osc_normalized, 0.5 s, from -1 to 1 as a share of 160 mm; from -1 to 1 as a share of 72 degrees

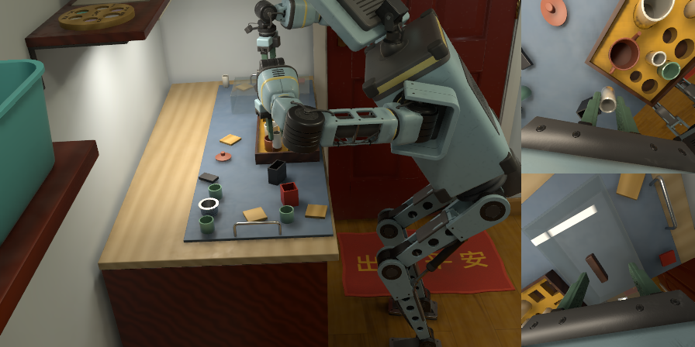R 585 -376 155, 0 -1 -100, -18 -98 1, 72. L 483 137 124, 0 1 -100, -87 -49 0, 27. Base. Camera 204 1681 931, 18 -84 -52, -98 -17 -7

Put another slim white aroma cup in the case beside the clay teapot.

[0.000, 0.000, 0.000, 0.000, 0.000, 0.000, -0.30, -0.203, -0.339, -0.200, 0.000, 0.000, 0.000, 1.00, 0.000, 0.000, 0.000]
